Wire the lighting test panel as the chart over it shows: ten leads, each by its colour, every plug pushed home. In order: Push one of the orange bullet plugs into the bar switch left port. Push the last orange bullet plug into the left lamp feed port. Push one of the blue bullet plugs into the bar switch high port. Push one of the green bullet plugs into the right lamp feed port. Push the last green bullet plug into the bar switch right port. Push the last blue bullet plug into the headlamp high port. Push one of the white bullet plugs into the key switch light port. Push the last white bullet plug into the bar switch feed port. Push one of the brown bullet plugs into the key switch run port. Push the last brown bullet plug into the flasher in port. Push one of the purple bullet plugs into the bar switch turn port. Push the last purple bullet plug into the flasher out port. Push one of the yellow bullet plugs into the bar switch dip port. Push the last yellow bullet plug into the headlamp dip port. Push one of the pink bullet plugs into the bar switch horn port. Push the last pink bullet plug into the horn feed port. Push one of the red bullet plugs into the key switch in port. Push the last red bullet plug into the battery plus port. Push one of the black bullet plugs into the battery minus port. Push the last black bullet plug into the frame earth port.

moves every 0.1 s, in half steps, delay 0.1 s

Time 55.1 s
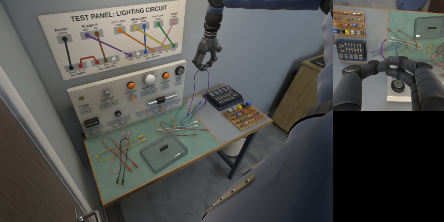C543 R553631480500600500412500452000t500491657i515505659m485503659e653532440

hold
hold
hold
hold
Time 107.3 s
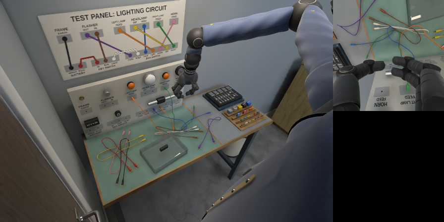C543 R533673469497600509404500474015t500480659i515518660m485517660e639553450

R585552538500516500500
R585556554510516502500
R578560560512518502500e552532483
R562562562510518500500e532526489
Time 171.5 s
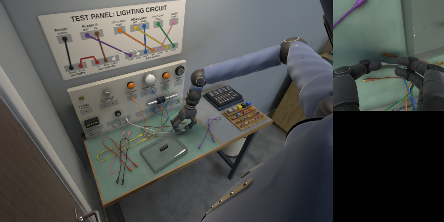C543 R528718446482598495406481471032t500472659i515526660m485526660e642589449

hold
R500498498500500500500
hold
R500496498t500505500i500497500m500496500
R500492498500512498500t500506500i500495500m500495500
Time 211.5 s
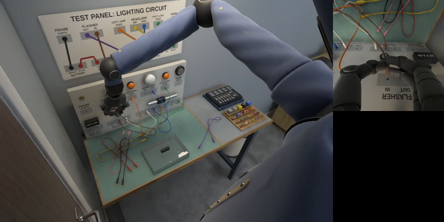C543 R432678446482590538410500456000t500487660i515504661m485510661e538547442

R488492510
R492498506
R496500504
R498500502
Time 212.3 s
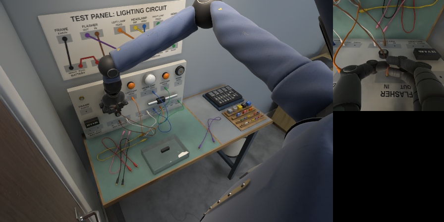C543 R430678448482590539410500456000t500487660i515504661m485510660e538548442

Rt500522484i500483488m500481489
Rt500524482i500481486m500480488
Rt500526480i500479484m500478486
R498494502502500502500
R498490500506500504500
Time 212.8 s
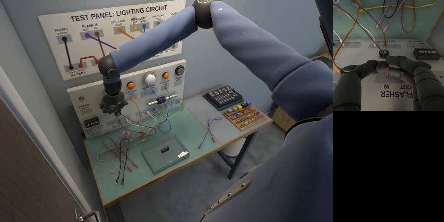C543 R430678448481590539410500456000t500487659i515503661m485510660e538548442

R498484500508500504500
R498478502510502504500e494486494
R496474504512506506500
R494472506512508506500t500526479m500476484
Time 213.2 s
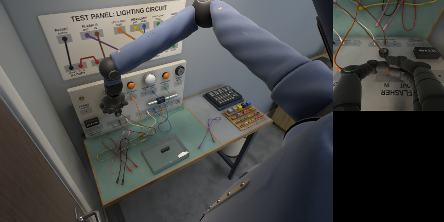C543 R430678448479588543410500457000t500488660i515503661m485511661e537546441

R490478510508508504500
R486484512504508502500
R484490514502508500500
R482494514502508500500t500527478i500480486m500481487
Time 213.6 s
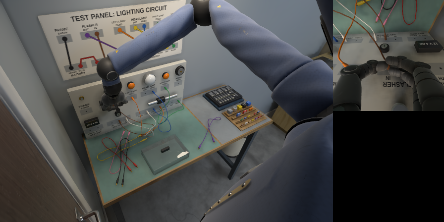C543 R430674450481585549407500463000t500488660i515502659m485499655e534545439

R482494514m500489493
hold
hold
R492496506m500489492
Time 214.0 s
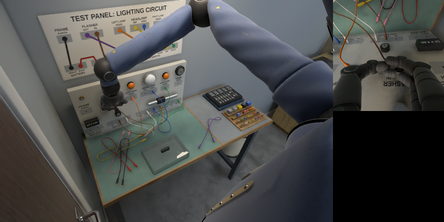C543 R430674450482585550406501466000t500488660i515502659m485498656e533546439

R500498498t500527479i500481487m500490492
R502498498t500520485i500488491m500496496
R500496496t500505494i500503497m500509501
Rt500494499i500514501m500518504
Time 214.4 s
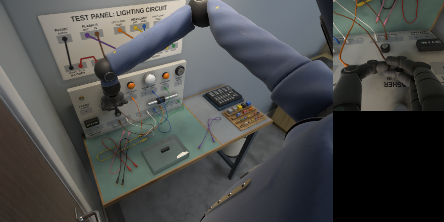C543 R430674450482585550406500466000t500488660i515503659m485498656e534546439

Rt500492500i500515502m500518505
Rt500491500i500514503m500512503
Rt500496500i500506501
Ri500501500
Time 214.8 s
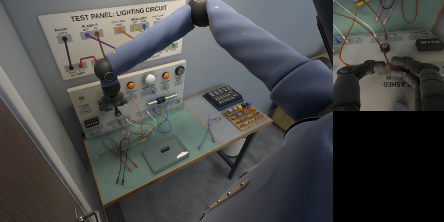C543 R430674450482585550406500466013t500481659i515517660m485516660e534545439

Rt500501500m500501500
R502492494i500498500
R504486488i500499500
R513476476496500498500e508482500
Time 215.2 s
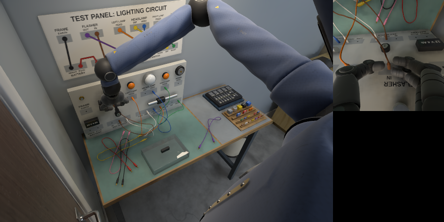C543 R431673450482585550406500466015t500481659i515518660m485518660e534544439

R525468465492500496500
R549470465486500494500
R573478470480496493500
R595494474480488493500e593494538
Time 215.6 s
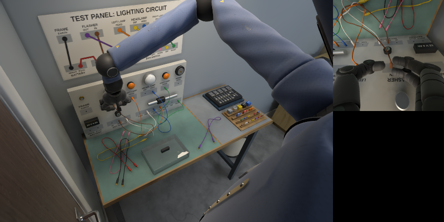C543 R437668444484588545406500465015t500481659i515518660m485518660e539540441

R605512469484478492500e605502539
R605524457488466492500e607512537
R603532449490458492500e607516533
R605536455492450492500
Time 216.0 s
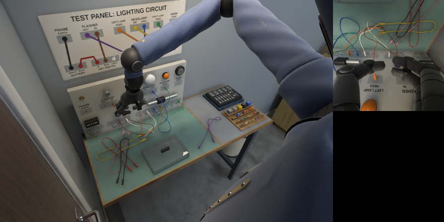C543 R462671435481594530415500447015t500481659i515518660m485518660e567540450

R605542467492442492500
R608550483492434490500
R610554493494430490500e634536517
R610554495494428488500e616528507
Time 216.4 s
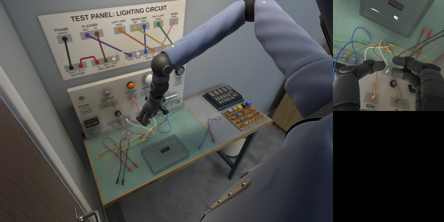C543 R482680429478596517443501418015t500481659i515518660m485518660e588545454

R608552495496428486500e604528503
R606552495498428486500e606556503
R606552495500430486500e612584501
R608554497502430488500e598580493
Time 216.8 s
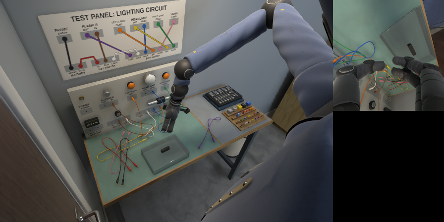C543 R510694428482598500501501400015t500481659i515518660m485518660e618558455

R608554495504428488500e584564490
R606552493506428488500
R606552491508430488500
R602552485508434488500
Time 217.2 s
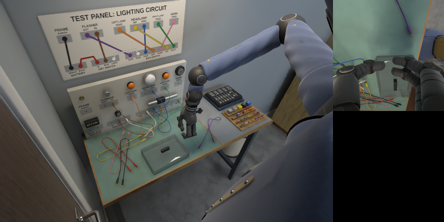C543 R531705427491599496548501412015t500481659i515518660m485518660e631567453

R596548484508438490500
R578546486508452494500
R554544489506468496500
R528534493504484496500e538562487
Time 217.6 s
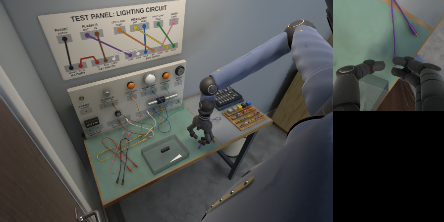C543 R554718424499600499583500445015t500481659i515518660m485518660e642573450

R508520496502494498500e532560487
R502508498
R496498498
R498498496
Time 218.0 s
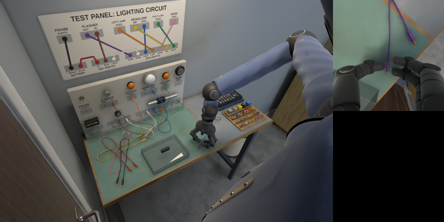C543 R556722424500600500586500449015t500481659i515518660m485518660e645581449

hold
R500498496
R498506494500498500500
R498514490500496500500
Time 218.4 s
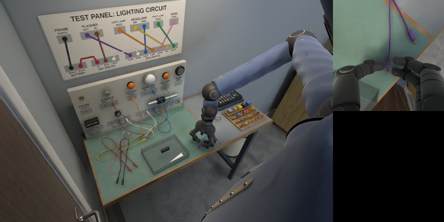C543 R556723424500600500586500449015t500481659i515518660m485518660e645581449

R498516492
R498516496
R500516498
R500512498
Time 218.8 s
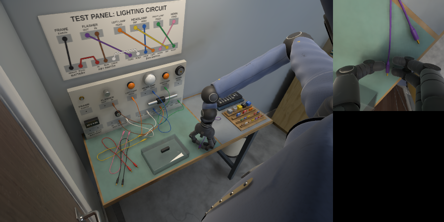C543 R556727423500600500587500451015t500481659i515518660m485518660e644583449

R500506498
R500508498t500504501i500496501m500497501
Rm500496501
Ri500496501
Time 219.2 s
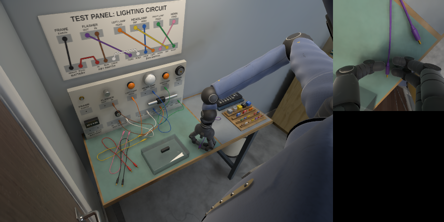C543 R556727423500600500587500451013t500482658i515517659m485517659e644584449

Rt500503501i500496501m500496501
Rt500503501i500496501m500496501
Ri500496501m500496501
Rt500498501i500496501m500501501
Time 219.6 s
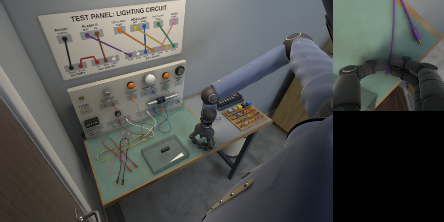C543 R555727423500600500587500451004t500486658i515512660m485512659e644584449

Rt500498500i500495500
hold
Ri500496501
Ri500496501
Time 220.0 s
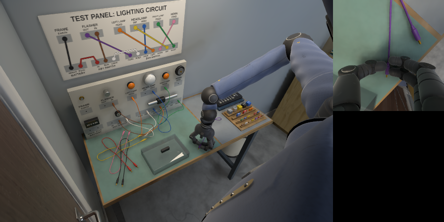C543 R556727423500600500587500451003t500485658i515509659m485512659e644584449

hold
Ri500496501
Ri500496501
Rt500504499i500498499m500498500
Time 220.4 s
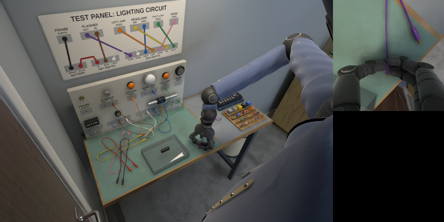C543 R556728423500600500587500450002t500484658i515506659m485512659e644584449

Rt500513493i500491495m500491496
Rt500522487i500485490m500483491
Rt500522485i500483489m500482490
Rt500519487i500484490m500483491
